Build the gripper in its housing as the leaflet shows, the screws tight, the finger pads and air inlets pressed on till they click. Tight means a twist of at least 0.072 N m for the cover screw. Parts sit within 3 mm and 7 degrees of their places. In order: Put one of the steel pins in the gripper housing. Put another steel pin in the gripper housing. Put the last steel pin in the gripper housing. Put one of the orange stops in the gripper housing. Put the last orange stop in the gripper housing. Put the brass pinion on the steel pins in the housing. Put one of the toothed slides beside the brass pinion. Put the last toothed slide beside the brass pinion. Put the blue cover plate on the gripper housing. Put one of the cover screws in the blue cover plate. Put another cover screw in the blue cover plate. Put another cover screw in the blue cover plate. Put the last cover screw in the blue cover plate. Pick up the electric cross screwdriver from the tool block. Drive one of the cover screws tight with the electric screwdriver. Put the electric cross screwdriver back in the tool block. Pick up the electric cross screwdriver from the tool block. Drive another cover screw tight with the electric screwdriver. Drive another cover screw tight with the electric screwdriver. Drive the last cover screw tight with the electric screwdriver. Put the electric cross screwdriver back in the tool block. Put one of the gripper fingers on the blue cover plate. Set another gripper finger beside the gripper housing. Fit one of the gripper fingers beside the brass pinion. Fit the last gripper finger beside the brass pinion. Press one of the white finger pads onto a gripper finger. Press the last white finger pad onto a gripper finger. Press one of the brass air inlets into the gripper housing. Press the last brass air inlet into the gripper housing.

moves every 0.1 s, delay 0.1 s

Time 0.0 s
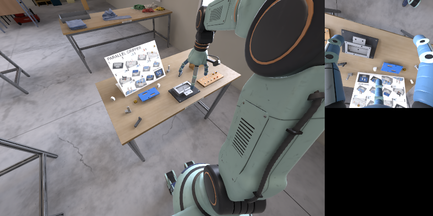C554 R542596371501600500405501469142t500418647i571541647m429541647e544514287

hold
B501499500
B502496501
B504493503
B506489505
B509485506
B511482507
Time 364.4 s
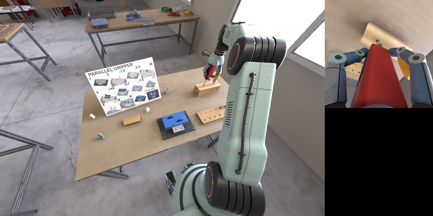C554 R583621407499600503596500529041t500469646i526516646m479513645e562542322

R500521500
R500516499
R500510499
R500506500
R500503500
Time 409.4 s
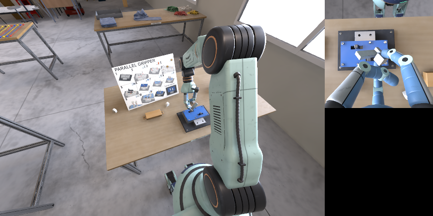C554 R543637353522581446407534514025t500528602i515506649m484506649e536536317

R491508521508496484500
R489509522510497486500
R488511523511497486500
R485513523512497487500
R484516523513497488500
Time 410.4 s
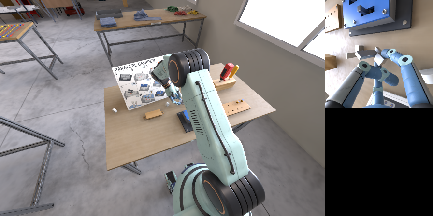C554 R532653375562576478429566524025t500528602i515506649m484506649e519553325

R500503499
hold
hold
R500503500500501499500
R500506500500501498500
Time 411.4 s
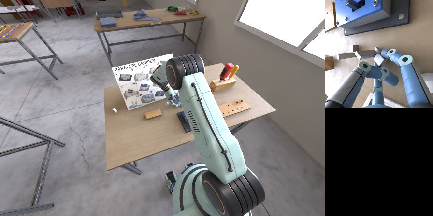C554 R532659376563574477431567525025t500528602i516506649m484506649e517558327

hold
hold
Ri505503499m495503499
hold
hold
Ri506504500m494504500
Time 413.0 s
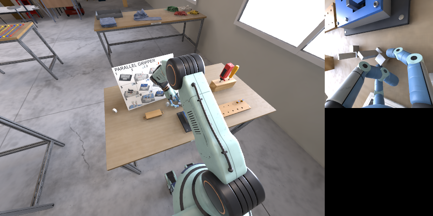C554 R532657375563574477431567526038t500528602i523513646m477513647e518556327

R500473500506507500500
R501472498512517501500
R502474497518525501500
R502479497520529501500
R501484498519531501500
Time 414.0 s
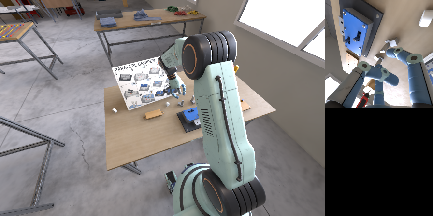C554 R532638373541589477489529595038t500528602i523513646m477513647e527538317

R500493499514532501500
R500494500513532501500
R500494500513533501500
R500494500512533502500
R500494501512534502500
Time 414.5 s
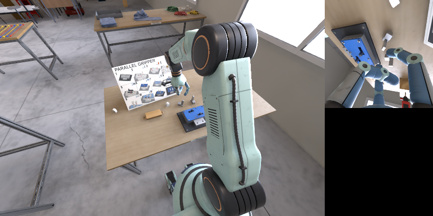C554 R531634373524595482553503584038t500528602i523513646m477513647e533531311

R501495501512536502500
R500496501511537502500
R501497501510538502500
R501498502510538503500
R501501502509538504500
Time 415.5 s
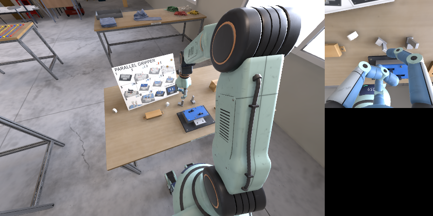C554 R532637375501600499596498471038t500528602i523513646m477513647e539525305

R500509500501504501500
hold
hold
hold
Rt500489519i498499500m502499500
Rt500456540i508505500m492505500
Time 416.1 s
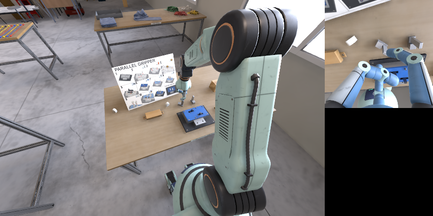C554 R532640376500600500594500466038t500528602i523513646m477513647e539525306

Rt500430540i519511500m481511500
Rt500429525i526515501m475514501
Rt500446509i531518501m467519500
Rt500455502i531518500m469518500
hold
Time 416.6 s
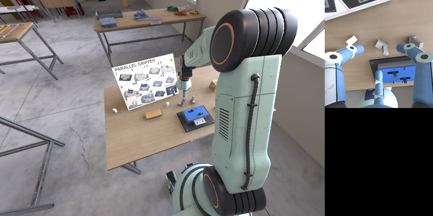C554 R532640375500600500594500466100t500445648i551530648m449530648e539525306

hold
Rt500493499i506504499m494504499
Rt500496499i504502499m496502499
Rt500496498
Rt500504500i495497500m505497500
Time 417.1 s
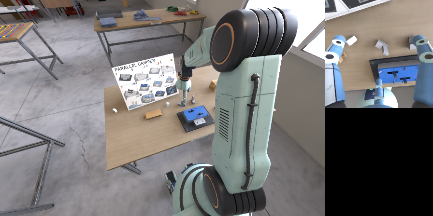C554 R532640375500600500594500466142t500419647i571541647m430541647e539525306

Rt500512500i490494500m510494500
R500501500t500513500i490494500m510494500
Rt500510499i491495499m509495499
Rt500506499i491495499m509495499
Rt500505500i491495500m510494500
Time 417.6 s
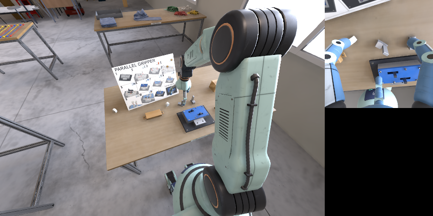C554 R532640375500600500594500466121t500431647i560534647m441534647e539525306

Rt500505500i490494500m510494500
Rt500506500i489494500m511494500
Rt500508500i490494500m510494500
Rt500508500i490494500m510494500
Rt500509500i490494500m510494500
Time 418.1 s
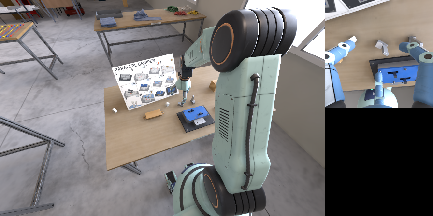C554 R532640375500600500594500466092t500440647i545526647m456526646e539525306

Rt500509500i490494500m510494500
Rt500509500i489494500m510494500
Rt500511500i489494500m510494500
Rt500512500i489494500m510494500
Rt500512500i495497500m504498500
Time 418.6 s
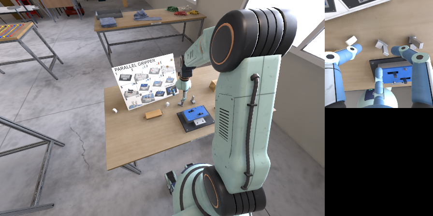C554 R532640375500600500594500466057t500456647i529516647m471517647e539525306

Rt500512500i495497500m505498500
Rt500512500m503498500
Rt500509497i486492495m514492495
Rt500504500i499500500m501499500
Rt500510496i488493494m513493494
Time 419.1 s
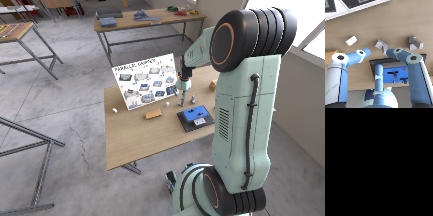C554 R532640375500600500594500466035t500473646i521512646m479512646e539525306

Rt500500501i506503502m495503502
Rt500499501
R500501500
hold
R500502500
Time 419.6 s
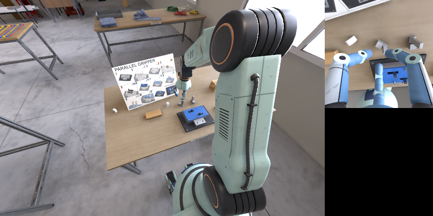C554 R532640376500600500594500466034t500475646i522512646m479512646e539526306

R500502500
R500502500
R500502500
R500502500
R500502500
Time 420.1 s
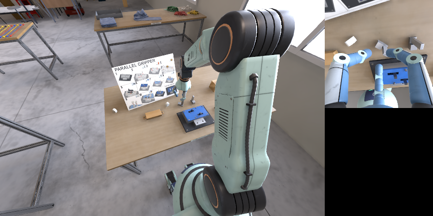C554 R532641376500600500594500466035t500474646i522513646m478513646e539526307

R500503500500499500500
R500503501
R500503501
R500502500
R500502500
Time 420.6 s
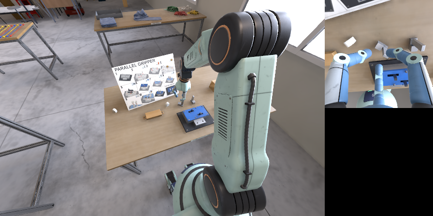C554 R532643376500600500594500467035t500474646i522513646m478513646e539527308

R500503500
R500503500
R500503500
R500503500
hold
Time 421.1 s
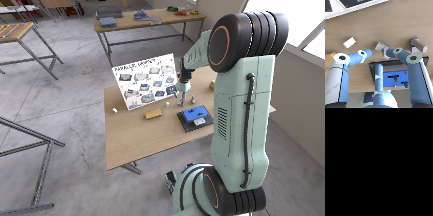C554 R532644376500600500594500467035t500474646i522513646m478513646e539527308

R500502500
R500503500
hold
R500501500
R500501500
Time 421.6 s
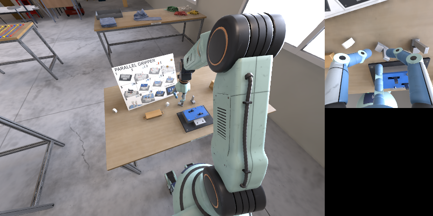C554 R532645376500600500594500467035t500474646i522513646m478513646e539528309

R500502500
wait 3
R500500500
hold
hold
R500507499
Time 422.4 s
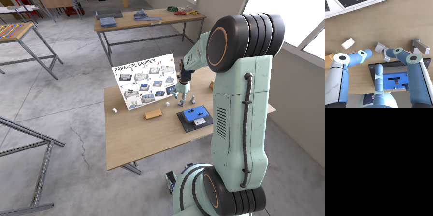C554 R532646376500600500594500467035t500474646i522513646m478513646e539528309

R500516499499501500500
R499525499
R499530499
R500525500
R501517500
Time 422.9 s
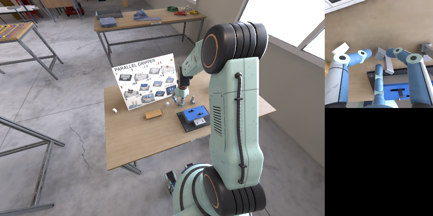C554 R532659375500600499594499466035t500474646i522513646m478513646e538534315

R500508500
R500502500
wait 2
Rt500511500i490495500m510494500
hold
Rt500512500i489494500m510494500
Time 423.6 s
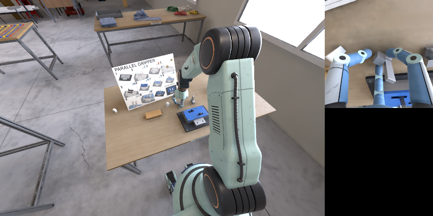C554 R532661375500600499594500466026t500479647i519511647m482511647e538535316

Rt500501499i497498498m503499498
Rt500502497i493497495m507497495
Rt500504496i491496494m509496494
hold
hold
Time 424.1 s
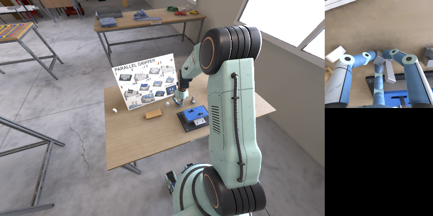C554 R532661375500600499594500466018t500484645i516508646m484508646e538535316

Rm508497497
hold
R500497500
R500492500t500503499m508497496
R502483497500504500500
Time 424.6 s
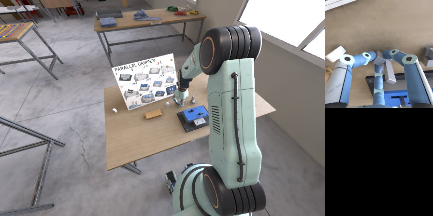C554 R532660375500600499594500466018t500484645i516508646m484508646e538534316

R506472492500509500500
R512464484500518500500
R519461475500529500500i491497497
R524464468500536500500
R526470466500539500500
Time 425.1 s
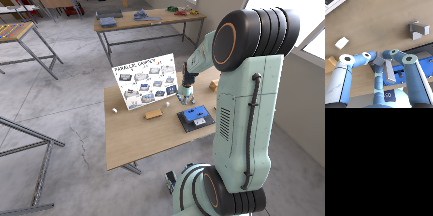C554 R539643366500600500577500436018t500484645i516508646m484508646e542520299

R523478470499535500500i491497496
R519486475499529500500
R513495483499520499500
R507502491499511499500i491498496
R503504497
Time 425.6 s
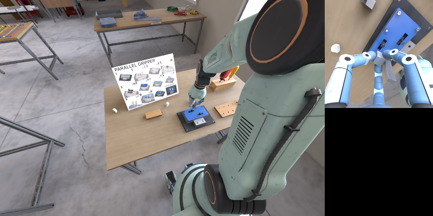C554 R548634353500600501535501406018t500484645i516508646m484508646e545514288

R501502499499501500500
hold
hold
hold
R502506502500499499500m509498497
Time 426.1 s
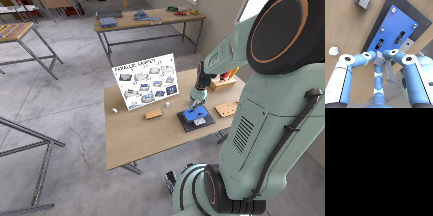C554 R549635352500600500531500405018t500484645i516509646m484508646e545514288

R504513503499498498500
R504517502
R502517501500499499500i491497496
R501516500
R500514500
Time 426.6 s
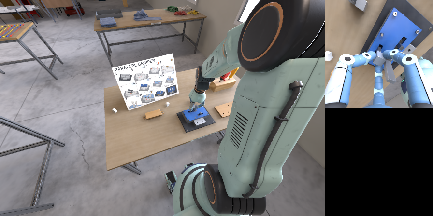C554 R550644353502600499534498406018t500484645i516509646m484508646e545518295

R500512500
R500510500
R500510500m509497496
R501508500
R501504500
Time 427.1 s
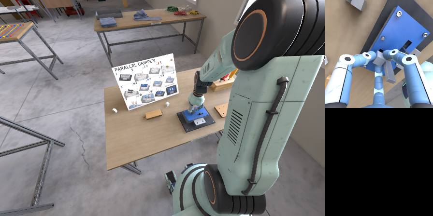C554 R550649353502600499534498406018t500484645i516509646m484508646e545520299

hold
hold
R498500499
R497500499
R497500499
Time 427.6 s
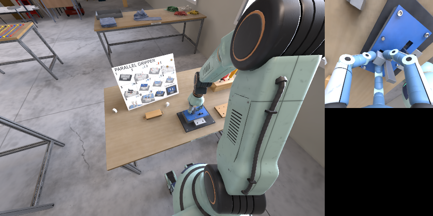C554 R550650353502600499534498406018t500484645i516509646m484508646e545520299

R497500499
hold
R499500500
hold
hold
R498500500
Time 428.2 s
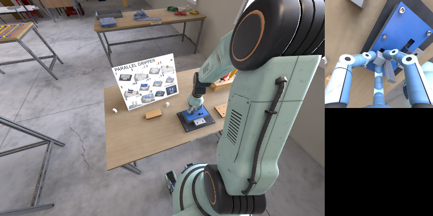C554 R549650353502600499534498406018t500484645i516509646m484508646e545520299

R498500499
R498500499i490497495
hold
Rm509498496
hold
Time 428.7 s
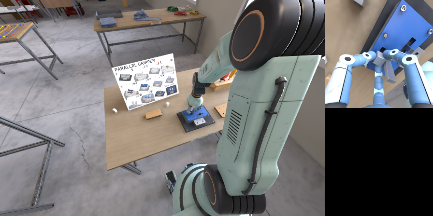C554 R548650352502600499534498406018t500484645i516509646m484508646e544520299

Rt500502499i493498497m507498497
Rt500501500i497499499m502499499
Rt500499500i501501500m499500500
Rt500497500i503502500m497502500
Rt500495500i504503500m496503500
Rt500485501i512507500m487508500
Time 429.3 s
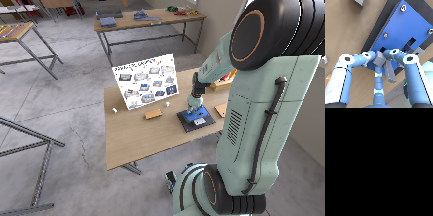C554 R548650352502600499534498406023t500482645i518510646m482509646e544520298

Ri510506500m489507500
Rt500490501m492505500
Rt500496500i503502500
Rt500498500
R500499500
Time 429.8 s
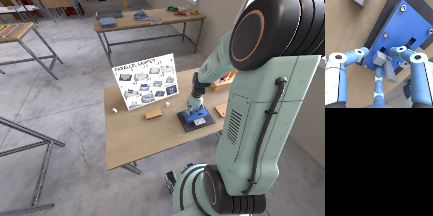C554 R548650352502600499534498406049t500468646i528516646m471516646e544520298

R500494500
R500487500
R500481500
R500478500
R500476500
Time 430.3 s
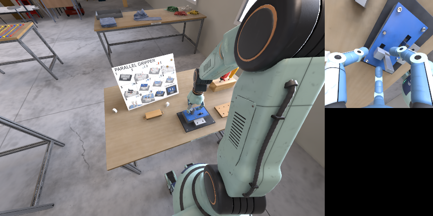C554 R548643353502600499534498406050t500467646i528516646m471516646e544518295

R500477501
R502482504
R504488510
R507496523
R511503535500500501500
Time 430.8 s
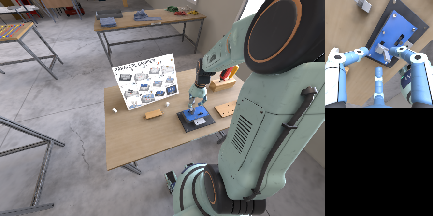C554 R550634356502600499534498406050t500467646i528516646m471516646e545515290

R515509542500501501500
R516514544501501501500
R514519541
R511522534
R507520520501501500500
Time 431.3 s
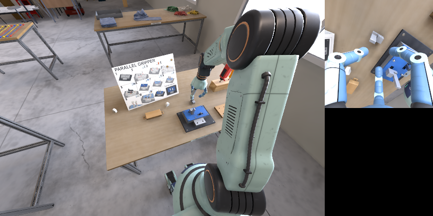C554 R558642379501600499533499406050t500467646i528516646m471516646e549528310

R503516508
R500508501
hold
R500500500
hold
